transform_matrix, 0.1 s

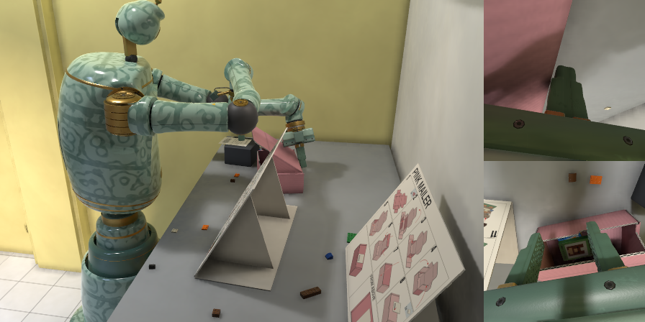R 433 -29 989, 2 0 -100, 10 99 0, 50. L 655 -31 861, 12 -44 -89, 98 -9 17, 0. Base. Camera 229 -1429 1495, 13 91 -39, 99 -15 -1
right matrix: -0.995 0.100 0.024 0.433 0.100 0.995 0.000 -0.029 -0.024 0.002 -1.000 0.989; gripper: 0.050
left matrix: 0.158 0.981 0.116 0.655 0.891 -0.091 -0.445 -0.031 -0.425 0.174 -0.888 0.861; gripper: 0.000
base: 0.000 0.000 0.000

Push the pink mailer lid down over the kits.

right matrix: -0.986 0.101 -0.130 0.447 0.099 0.995 0.021 -0.010 0.131 0.008 -0.991 1.001
left matrix: 0.158 0.980 0.124 0.655 0.889 -0.087 -0.450 -0.031 -0.430 0.181 -0.884 0.859
